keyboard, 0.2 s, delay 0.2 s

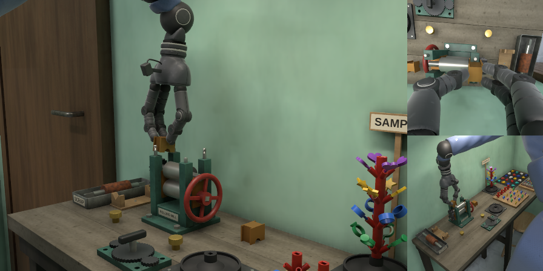R -90 153 1010, -11 99 -6, -68 -3 73, 21, tips 0 -22 176, 15 22 178, -15 22 178. Camera 1172, 0 15 99, 100 1 0

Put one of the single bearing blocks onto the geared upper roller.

> d2 f3 j1 x15
